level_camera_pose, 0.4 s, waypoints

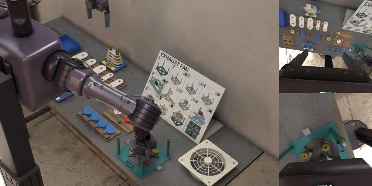R 3 1412 1188, -1 100 0, -93 0 -37, 31. L -202 985 1672, 0 100 0, 73 0 -68, 110. Base. Camera 1452, -1 65 76, 100 1 0
R501853547499600500407500463031 L450746668500600500573500432110 B500500500

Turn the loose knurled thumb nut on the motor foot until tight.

R501853547500600500422500438021
